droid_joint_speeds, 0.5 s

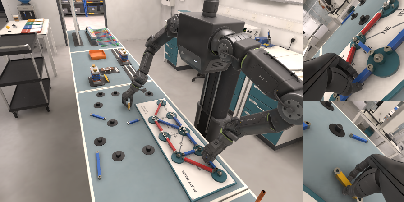R joints 11 58 -62 111 -2 -48 76, 379 -247 16, 0 0 -100, 100 2 0, 7, tips 14 22 107, 18 44 105, 2 39 101, -9 34 56, -18 33 50. L joints -7 81 -85 125 -51 -55 119, 153 315 31, 0 4 -100, -100 8 0, 8, tips 13 -29 105, 18 -50 106, 4 -49 106, -8 -34 56, -18 -33 50. Torso joints 903. Base. Camera 639 757 737, -33 -77 -55, -93 37 3

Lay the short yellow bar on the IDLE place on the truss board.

[0.16, 0.09, -0.14, 0.38, 0.29, -0.03, -0.52, 1.00, 0.000, 0.000, 0.000, 0.000, 0.000, 0.000, 0.000, 0.000, 0.000, 0.000, 0.000, 0.000, 0.000, 0.000, 0.000, 0.00, 0.02, 0.00, 0.03, 0.01, 0.00, -0.01, 0.77, 0.002, 0.019, 0.002, 0.000, -0.020, 0.002, 0.000, -0.018, 0.002, 0.000, 0.000, 0.000, 0.000, 0.000, 0.000, 0.000, 0.000, 0.000, 0.000]
